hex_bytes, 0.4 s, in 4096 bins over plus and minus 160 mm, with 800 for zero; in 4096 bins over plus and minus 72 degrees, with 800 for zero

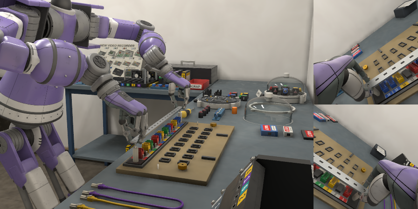R -59 294 921, 6 100 -2, 94 -6 -34, 7, tips 15 31 124, 15 60 126, 6 46 63, -11 43 56. L 93 294 1346, 5 100 -2, -94 6 34, 6, tips 18 -31 124, 20 -60 126, 7 -45 63, -11 -44 56. Base. Camera 384, 0 21 98, 100 0 0

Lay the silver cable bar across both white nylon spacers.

7FA7F7861800800800FFF80F802808800800800800800800800800800804802858800800800FFF8178087FE800800800800800800800800800800800800
